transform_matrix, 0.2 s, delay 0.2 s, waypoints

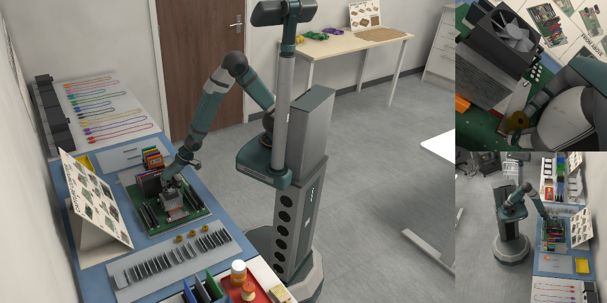R 300 420 53, -1 -1 -100, 53 85 -1, 13, tips 17 24 126, 16 61 125, 6 44 74. Base. Camera -607 1210 1064, 50 -65 -57, -80 -61 -1
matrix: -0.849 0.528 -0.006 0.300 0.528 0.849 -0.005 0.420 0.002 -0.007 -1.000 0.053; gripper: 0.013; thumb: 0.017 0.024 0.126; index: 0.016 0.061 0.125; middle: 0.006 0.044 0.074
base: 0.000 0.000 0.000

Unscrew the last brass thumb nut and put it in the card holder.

matrix: -0.841 0.542 0.000 0.293 0.542 0.841 0.003 0.410 0.001 0.002 -1.000 0.054; gripper: 0.004; thumb: 0.014 0.034 0.124; index: 0.015 0.062 0.125
base: 0.000 0.000 -0.001
